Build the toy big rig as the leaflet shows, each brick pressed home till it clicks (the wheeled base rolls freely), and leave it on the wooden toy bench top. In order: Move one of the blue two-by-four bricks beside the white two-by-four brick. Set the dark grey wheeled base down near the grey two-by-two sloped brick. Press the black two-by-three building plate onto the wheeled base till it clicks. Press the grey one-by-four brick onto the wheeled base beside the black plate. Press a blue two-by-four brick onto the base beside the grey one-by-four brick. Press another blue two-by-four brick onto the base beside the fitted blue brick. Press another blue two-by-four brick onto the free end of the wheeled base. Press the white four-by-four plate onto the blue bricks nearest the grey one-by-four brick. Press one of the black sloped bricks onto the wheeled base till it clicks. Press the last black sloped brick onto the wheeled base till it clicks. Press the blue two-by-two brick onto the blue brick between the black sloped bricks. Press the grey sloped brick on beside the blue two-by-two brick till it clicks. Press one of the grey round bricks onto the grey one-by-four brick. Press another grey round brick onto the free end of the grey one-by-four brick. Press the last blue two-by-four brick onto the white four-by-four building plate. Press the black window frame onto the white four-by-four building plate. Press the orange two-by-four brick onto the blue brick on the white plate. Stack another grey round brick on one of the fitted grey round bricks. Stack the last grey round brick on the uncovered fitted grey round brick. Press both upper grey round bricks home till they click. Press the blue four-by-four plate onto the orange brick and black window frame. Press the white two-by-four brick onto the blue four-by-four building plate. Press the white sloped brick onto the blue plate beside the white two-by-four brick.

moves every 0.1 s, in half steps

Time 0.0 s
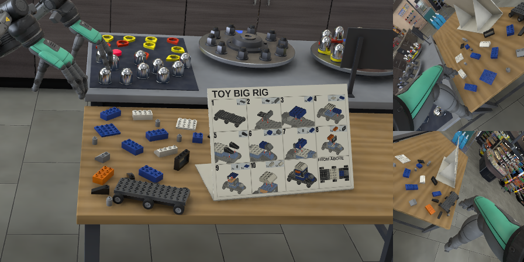C527 R426668624499600500600501499096t515488623i521606624m504606625r487607622l472604602e376651548 L428691731500600500400500502096t515512623i521394624m504394625r488393622l472396602e351694774

hold
R497492499e509506503 L497492499
R494474499499500498500e522510507 L496474501e499484498
R493456500e526504514 L496454501501500497500e498468494
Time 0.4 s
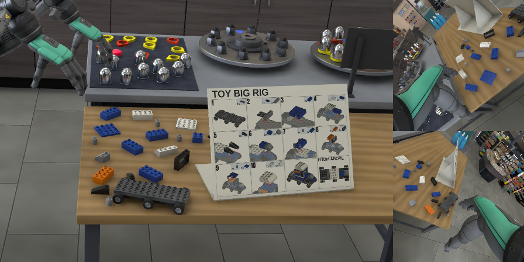C527 R426664624500600499600500499096t515488623i521606624m504606625r487607622l472604602e378652549 L428688731501600500400501502096t515512623i521394624m504394625r487393622l472396602e351693773

R494444502e522492519 L497442499e500458493
R497446499500500500500e518490519 L496444498e503458491
R502454499e512488518 L500452500e503460491
R504460499e508488516 L503462501e499462491
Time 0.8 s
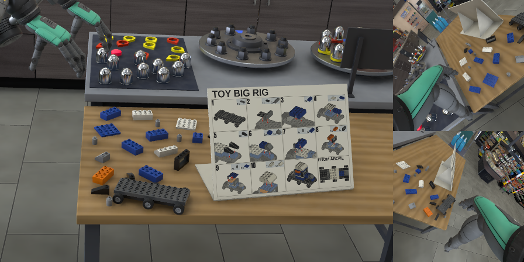C527 R425653624500600499600500499096t515488623i521606624m504606625r487607622l472604602e382649553 L427676731502600500400502502096t515512623i521394624m504394625r487393622l472396602e351684772

R504466499e509492518 L504468499e497464492
R504476499e509500518 L503476498e493466493
R506494501499500503500e511512517 L502492499499500503500e492480496
Re509516511
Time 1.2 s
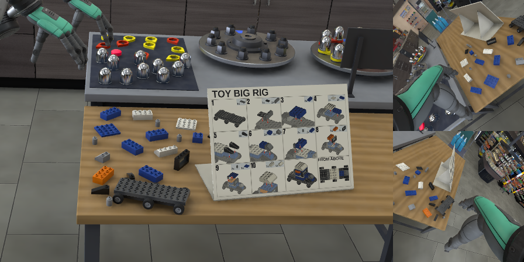C527 R426649624499600500600501499096t515488623i521606624m504606625r487607622l472604602e384649557 L428673731500600500400500502096t515512623i521394624m504394625r488393622l472396602e350678770

L503506501
hold
L500494500
hold
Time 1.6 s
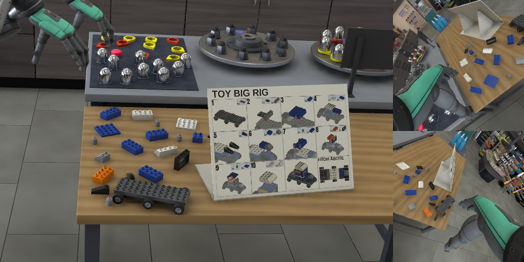C527 R426650624499600499600501499096t515488623i521606624m504606625r487607622l472604602e384650558 L429673731500600500400500502096t515512623i521394624m504394625r488393622l472396602e351678770

B502499501
B507496503
B513492505
B519489507
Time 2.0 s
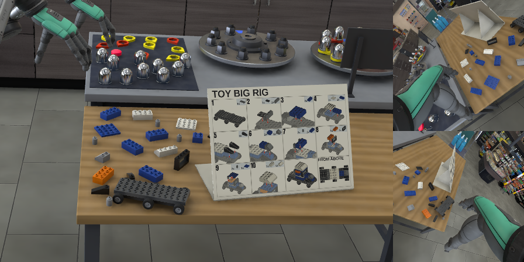C527 R429649623499600499600501500096t515488623i521606624m504606625r487607622l472604602e388650557 L431673731500600500400500501096t515512623i521394624m504394625r488393622l472396602e352678769

B524487509
B529484511
B533482513
B536481515
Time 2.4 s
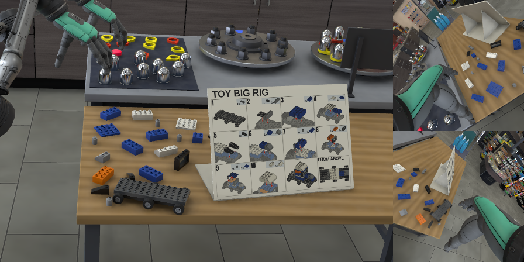C527 R443649620499600499600501504096t515488623i521606624m504606625r487607622l472604602e402650553 L440673728500600500400500497096t515512623i521394624m504394625r488393622l472396602e360678764

B538480515
B539478515
B540478516
B540478516
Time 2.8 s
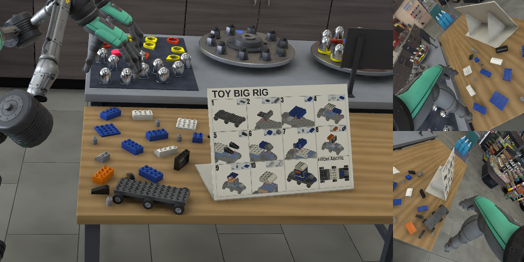C527 R461650617499600499600501508096t515488623i521606624m504606625r487607622l472604602e423650548 L453673725500600500400500493096t515512623i521394624m504394625r488393622l472396602e371678757

B539479515
B537480514
B534481514
B531483512
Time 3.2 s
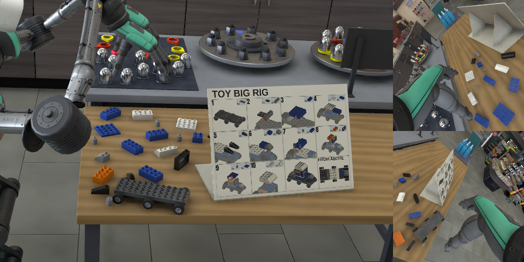C527 R477650616499600499599501512096t515488623i521606624m504606625r487607622l472604602e442650545 L465673722500600500401500489096t515512623i521394624m504394625r487393622l472396602e382678751

B526485511
B521488508
B516491506
B511495504
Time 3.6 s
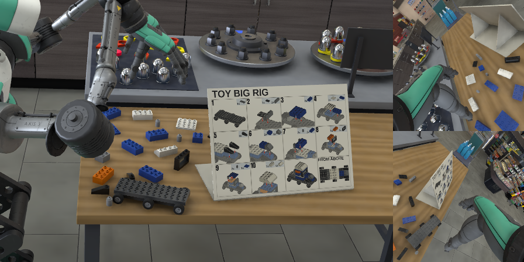C527 R486650615499600499599501514096t515488623i521606624m504606625r487607622l472604602e454650543 L472673721500600500401500486096t515512623i521394624m504394625r488393622l472396602e389678748

hold
hold
hold
hold
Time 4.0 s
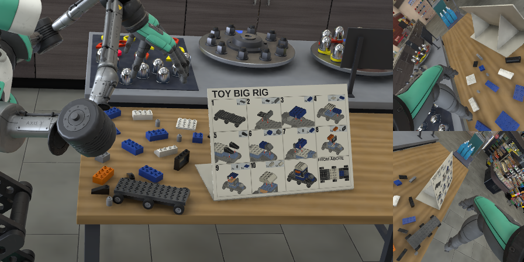C527 R486649615499600499599501515096t515488623i521606624m504606625r487607622l472604602e456650543 L472673722500600500401500486096t515512623i521394624m504394625r488393622l472396602e390678748

hold
hold
hold
hold
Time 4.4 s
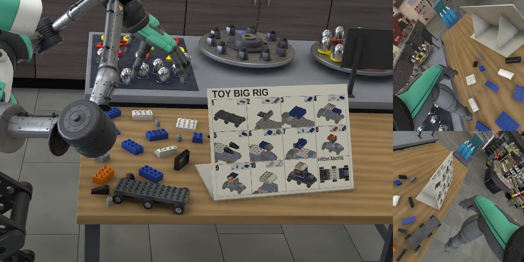C527 R487650615499600499599501515096t515488623i521606624m504606625r487607622l472604602e456650543 L472673721500600500401500486096t515512623i521394624m504394625r488393622l472396602e390678748

hold
Li499500500m500505500r500501500
Li497500500m500529496r500518501l500505503
Li496500500m501554477r501549490l503533506
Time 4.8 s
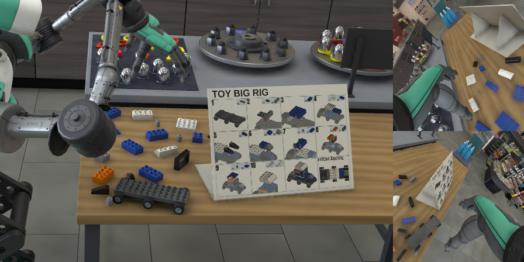C527 R487650615499600499599501515096t515488623i521606624m504606625r487607622l472604602e456650543 L472673721500600500401500486095t515512623i519394624m504411624r488403623l472398604e390678748

Li495500500m502554460r502563461l507560489
Lm502533454r502546449l507559461
Lm501512470r501520460l502532454
Lm500501488r501503479l501507467
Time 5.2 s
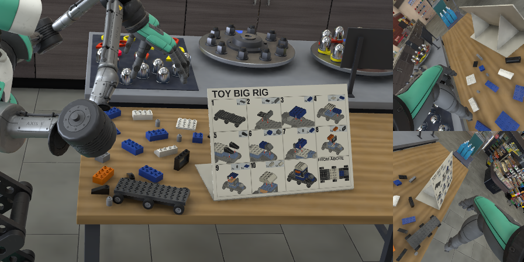C527 R487649615499600499599501515096t515488623i521606624m504606625r487607622l472604602e456650543 L472673721500600500401500486072t515512623i515395624m506456576r489460573l478462567e390678748

Lm500501496l501499490
Lr501500495l501500496
Lr500500498
hold
hold
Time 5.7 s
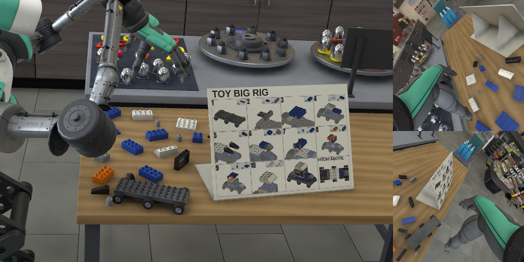C527 R487649615499600499599501515096t515488623i521606624m504606625r487607622l472604602e456650543 L472673721500600500401500486072t515512623i515395624m506457574r490460567l479461560e390678748

R516496499500496500500e496492493 L497496485500506500500t500497501i500509502r500499499
R537492497500490500500e490482485 L497498466500514500500t500491502i500510502
R563498497500484500500e488480482 L494512444500522500500t500489501i500509501
R583508495502478499500e494490492 L493530428500530500500t500489500i500505500
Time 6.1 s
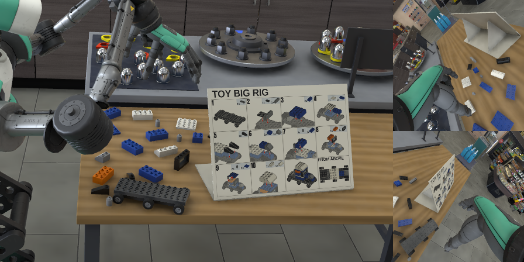C527 R496649615499600499597502523096t515488623i521606624m504606625r487607622l472604602e454647541 L471674713500600500400500498057t515503625i515405625m506457574r490460566l479461560e391680747

R598520495502476499500e502510499 L492546423500534500500t500497500i500504500
R602532494502474499500 L492560426498536501500t500499500i500501500
R599546497502472499500 L490572432498538501500t500493501i500509501m500500499r500500499l500500499
R596554496501472497500 L492576438497538499500t500498500i500501500m500499500r500500501
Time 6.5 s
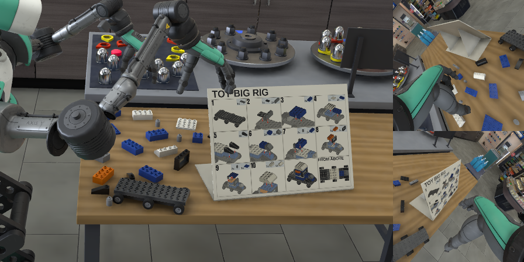C527 R517657614498600499591502541096t515488623i521606624m504606625r487607622l472604602e456651543 L470688698500600500403500524049t515497625i515411626m506457574r490460565l479461560e390685746

R589562496501474497500 L494580444499538498500t500494500i500507500m500500499r500500499
R582570496501474497500 L494584451500538500500t500502499i500497499m500500501r500500501
R568576498501474497500 L494588458500536500500
R554578498501476497500 L496590465498536501500
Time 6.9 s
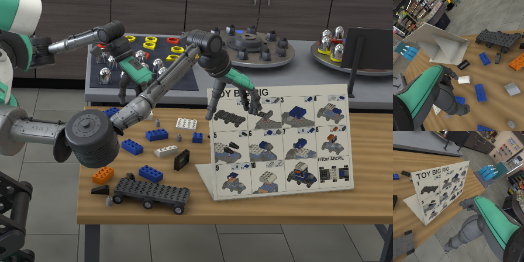C527 R533671613500600499582501558096t515488623i521606624m504606625r487607622l472604602e458658547 L469706688500600501413500549050t515498624i515410625m506457574r490460566l479461559e386692745

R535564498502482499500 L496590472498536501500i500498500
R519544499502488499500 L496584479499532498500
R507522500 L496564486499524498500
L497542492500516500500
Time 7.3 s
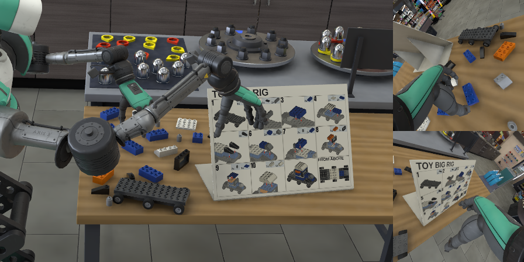C527 R536679613500600500577500564096t515488623i521606624m504606625r487607622l472604602e459663548 L469721684500600500425500566051t515498624i515408625m506457574r490460566l479461559e383697743

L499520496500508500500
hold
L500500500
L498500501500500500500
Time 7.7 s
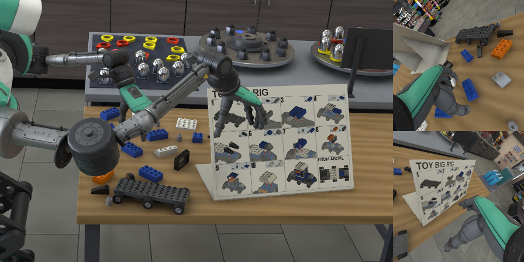C527 R536679613500600500577500563096t515488623i521606624m504606625r487607622l472604602e459663547 L469723684500600500426500568051t515498624i515408625m506457574r490460566l479461559e383698742

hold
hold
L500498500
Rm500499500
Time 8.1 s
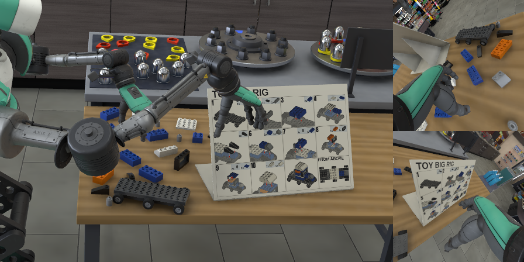C527 R536679613500600500577500563096t515488623i521606624m504606625r487607622l472604602e459663547 L468723684500600500427500568051t515498624i515408625m506457574r490460566l479461559e382698742

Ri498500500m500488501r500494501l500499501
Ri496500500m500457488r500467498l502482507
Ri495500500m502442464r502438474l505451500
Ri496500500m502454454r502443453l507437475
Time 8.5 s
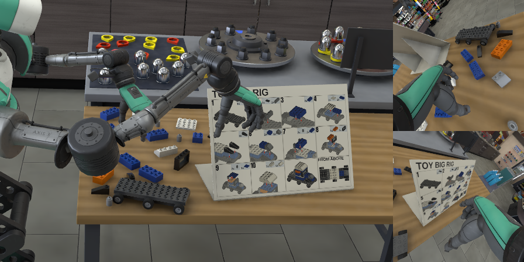C527 R536679613500600500577500563077t515488623i517605624m504555604r487558611l474571609e459663547 L468723684500600500427500568051t515498624i515408625m506457574r490460566l479461559e383698742

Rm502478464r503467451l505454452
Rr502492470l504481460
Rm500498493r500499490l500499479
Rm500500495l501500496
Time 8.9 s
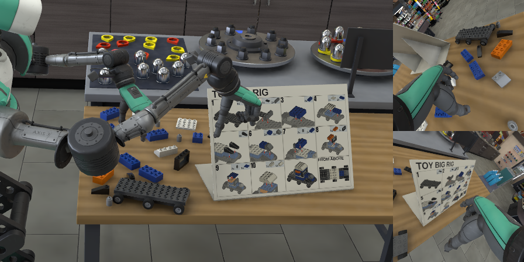C527 R536679613500600500577500563072t515488623i515605624m506543577r490540570l478538563e459663547 L468723684500600500427500568051t515498624i515408625m506457574r490460566l479461559e383698742

Rr500500498l501500498 L501496494
Rl501500498 L501492483500502500500
Rr500500498 L498490465500504500500
Rr500500498 L497492445500504500500
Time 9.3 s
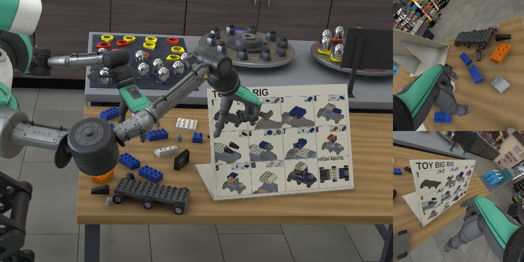C527 R536679613500600500577500563072t515488623i515605624m506544574r490540568l479538561e459663547 L468722679500600500428500569051t515498624i515408625m506457574r490460566l479461559e385699741

Rr500500498l500501499 L498496432500506500500
L500504428500506500500
L499508438500504500500
L499510455500504500500
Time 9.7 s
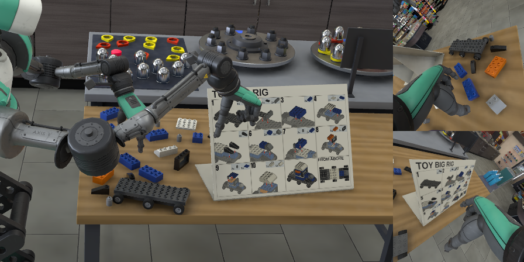C527 R536679613500600500577500563072t515488623i515605624m506544574r490540567l479539560e459663547 L468723666499600500430499572051t515498624i515408625m506457574r490460566l479461559e393705735

L498510472
hold
hold
hold
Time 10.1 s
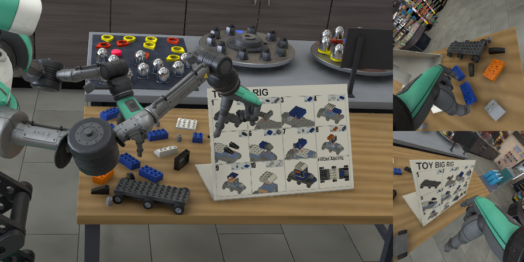C527 R536679613500600500577500563072t515488623i515605624m506544574r490540567l479539560e459663547 L468724663500600500431500572051t515498624i515408625m506457574r490460566l479461559e395706734

L500512500499500498500
L500526500
L497536499499498498500
L497540499
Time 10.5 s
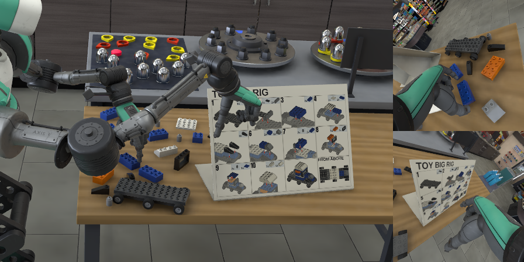C527 R536679613500600500577500563072t515488623i515605624m506544574r490540567l479539560e459663547 L468730663501600499430501572051t515498624i515408625m506457574r490460566l479461559e393707734

L498534501
L500524500
L500512500
hold
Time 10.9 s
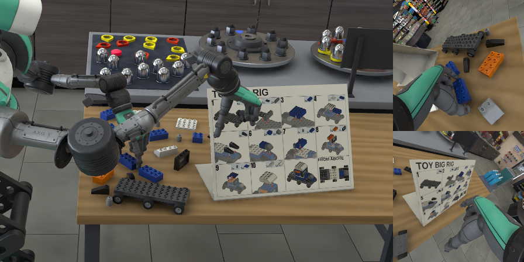C527 R536679613500600500577500563072t515488623i515605624m506544574r490540567l479539560e459663547 L468734663501600499430501572051t515498624i515408625m506457574r490460566l479461559e390708734

hold
Lt500496500i500504500
Lt500493500i500506500
Li500506500
Lt500494500i500506500
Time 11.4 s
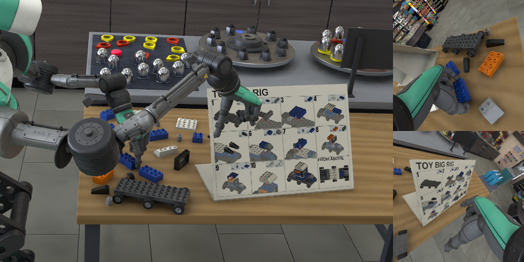C527 R536679613500600500577500563072t515488623i515605624m506544574r490540567l479539560e459663547 L468734663501600499430501572042t515492624i515414625m506457574r490460566l479461559e390708734

Lt500495500i500506500
Lt499500500i500501500
Lt500491500i500508500m500500499r500500499
Lt501482499i501517499m500500497r500500497l501499498
Lt502475497i502524497
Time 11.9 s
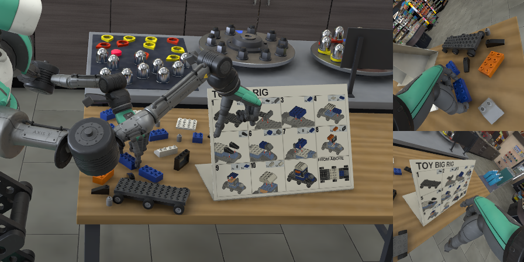C527 R536679613500600500577500563072t515488623i515605624m506544574r490540567l479539560e459663547 L468734663501600499430501572039t515490624i515416625m506456573r490460565l479461559e390708734

Lm500500497r500500497l501499497
Lt502475496i502524496m500500497r500500497
Lm500500497r500500497l500500498
Lm500500497r500500497l500500498
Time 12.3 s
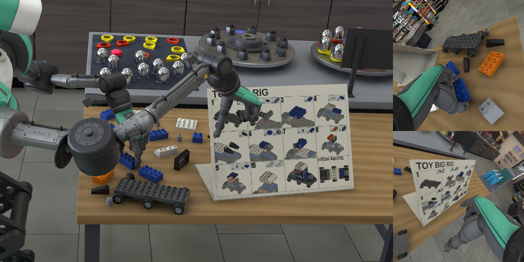C527 R536679613500600500577500563072t515488623i515605624m506544574r490540567l479539560e459663547 L468734663501600499430501572038t516489624i515417625m506456569r490460561l479460555e390708734

R497498499500498500500t500503501i500492502 L500498500
R484496501500494500500t500508501i500487501 L501484504500498500500t501476497m500500497r500500497l500499498
R466494503500490500500t500511501i500484498 L499468513500494500500
R442502507500482500500t500511501i500488494 L499452532500488500500m500500497r500499497l500499498
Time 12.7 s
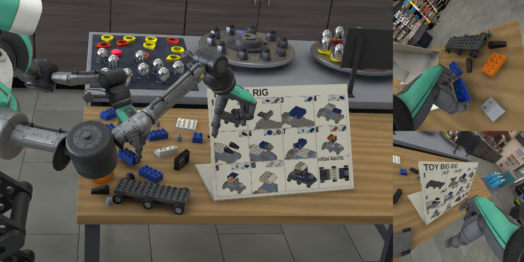C527 R532679614500600500574500567055t515497624i515590624m506544574r490540567l479539560e458664545 L468730665501600499428501570038t515490624i515417625m506456566r490460558l479459553e391707734

R422512509500476500500t500510498i500491491 L500444553500484500500
R410528510500472500500t500511492i500495492 L498446573500480500500m500499498l500499498
R407538509500470500500t500511486i500496492 L498456588500478500500t501475496m500499498r499499499
R410550510498470501500t501512495i500494499m500500499r500501499l500500499e473530453 L500468597501478502500
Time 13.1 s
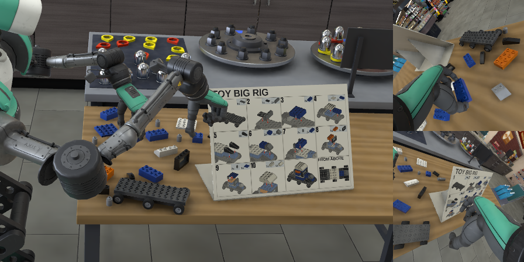C527 R513685615501600500559499581037t516511615i516582613m506544574r490540567l479539560e454670536 L468720681501600499419501558039t515490624i515417625m506455563r490459557l478458551e385699741

R413556510499470503500t500499500i500499497m500499500l499500500 L500480601501476502500
R419566508499468503500t499500497l500500501 L500494604500476500500r500498499e438450527
R423572508501468502500t499506496i500495498m500500499r500500499l500500499 L500506604500478500500
R433580508501468502500t499499497i499501499m501500500r500500501l501500500 L498518602501478502500
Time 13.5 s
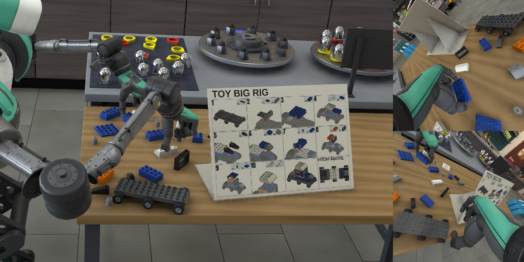C527 R497699617501600500540500592031t515515613i516578612m506543574r490540565l478539559e448677527 L468719702501600499410501544039t515490624i515417625m506455563r490457556l478458551e372688747

R442584507501470502500t500501500i500497499r500499500 L500526597501478502500e455494501
R453584505498472501500t500496498i500504500m500500501r500500501 L500538587501478502500
R463580503498474501500 L498548573501480502500
R478562503500480500500t500499498 L499544549501484502500
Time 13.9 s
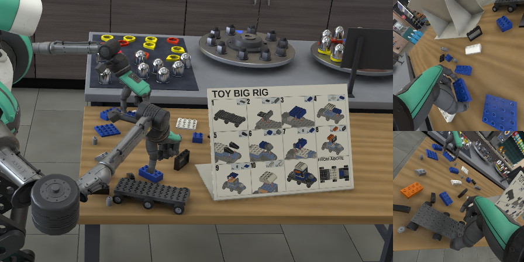C527 R487716618500600500521500598035t515512611i515581612m506543574r490540566l479539559e443684524 L468727719500600499405500530039t515490624i515417625m506455563r490457556l478458551e364690746

R488544501500486500500 L499534527502490499500
R494522499 L501518512
hold
hold
hold
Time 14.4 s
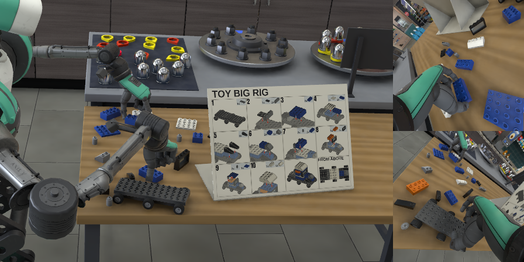C527 R486720618500600500516500599035t515513611i515581612m506544574r490540566l479539559e442686523 L468730722501600500404501527039t515490624i515417625m506455563r490457556l478458551e363692745

hold
L499506498
L497514499
L498518501
L500514500t500482498i502518498
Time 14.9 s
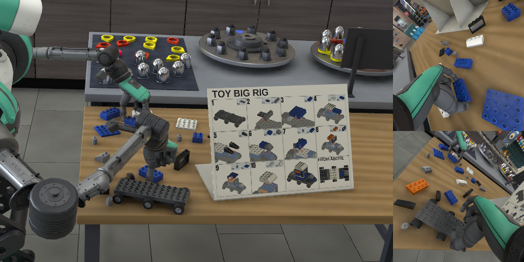C527 R486720618500600500516500599035t515513611i515581612m506544574r490540566l479539559e442686523 L468733722501600500404501527039t515490624i515417625m506455563r490457556l478458551e362693745

Lt500494500i501506500
L500502500t500501500i500499500
Lt500501500
Lt500501500i499498500
Lt500502500i500498500
Lt500506500i500495500m500500502r500501501l500501501
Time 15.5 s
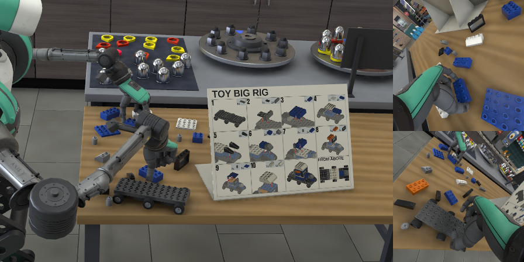C527 R486720618500600500517500599035t515513611i515581612m506544574r490540566l479539559e442686523 L468734722501600500404501527043t515492624i514414625m506455563r490457556l478458551e362693745

Lt500506500i500494500m500501506r500501502l500500503
Lt500504500i500496500m500500506r500502506l501502505
Lm500500506r500501504l500501503
Lm500500506r500502506l501502505
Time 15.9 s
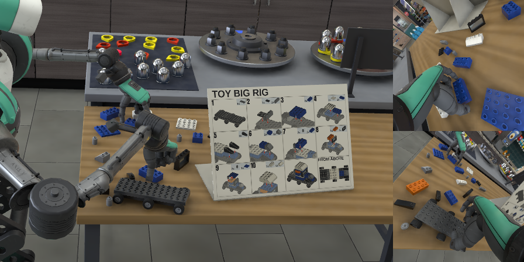C527 R486720618500600500517500599035t515513611i515581612m506544574r490540566l479539559e442686523 L468734722501600500404501527050t515498624i515409625m506456569r490459560l478460555e362693745

Lr500501505
Ll501501503
Ll500500502
Lm500500501r500500501
R500500500 L500496500
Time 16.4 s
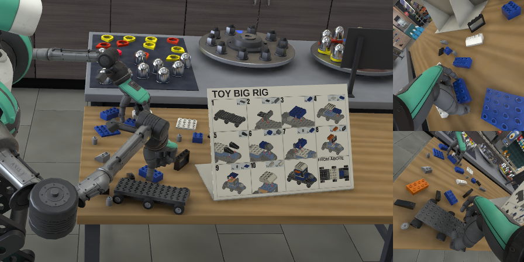C527 R486720618500600500517500599035t515513611i515581612m506544574r490540566l479539559e442686523 L468734722501600500404501527050t515498624i515409625m506456574r490460565l478461559e362693745

R500508500e499496498 L500482500
R500520500 L500466500
R500530500501500502500 L500454500
R500540500 L499450498
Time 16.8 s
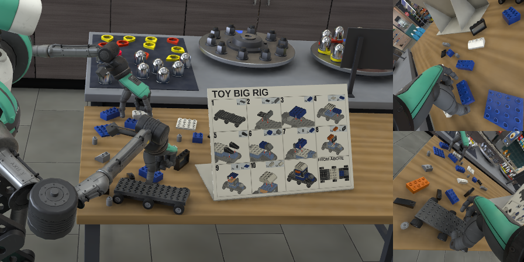C527 R486724618500600500516500599035t515513611i515581612m506544574r490540566l479539559e442687523 L468728722501600500404501527050t515498624i515409625m506456574r490460566l478461559e363692745

R501540502 L500452500
R500536500 L500462500
R500526500 L500476500
R500518500
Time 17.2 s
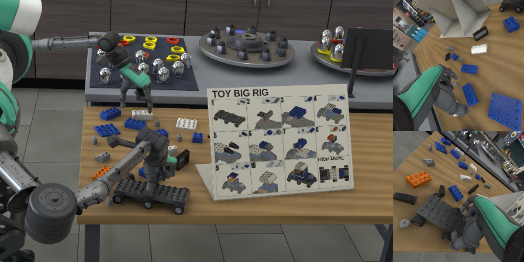C527 R486731618499600500516500599035t515512611i515581612m506544574r490540566l479539559e441689524 L468720722501600500404501528050t515498624i515409625m506456574r490460566l478461559e364689746

hold
R500502500
hold
hold
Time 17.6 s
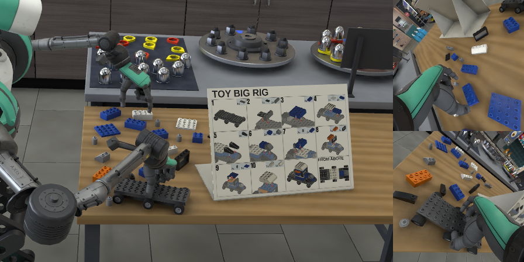C527 R486732618500600500516500599035t515512611i515581612m506544574r490540566l479539559e441690524 L468720722501600500404501528050t515498624i515409625m506456574r490460566l478461559e364689746

R500502500
R500504500
Ri499500500
hold
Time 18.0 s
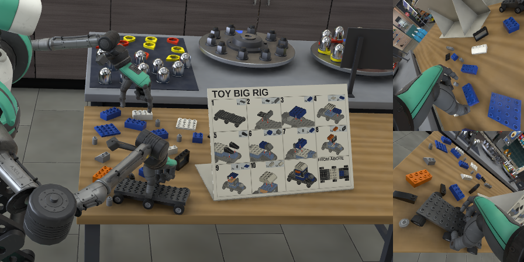C527 R487732618500600501516499599035t515513611i515581612m506544574r490540566l479539559e441690524 L468720722501600500404501528050t515498624i515409625m506456574r490460566l478461559e364689746

hold
R499504498t500501498i500499498
Rt501505495i501495496
R499506498
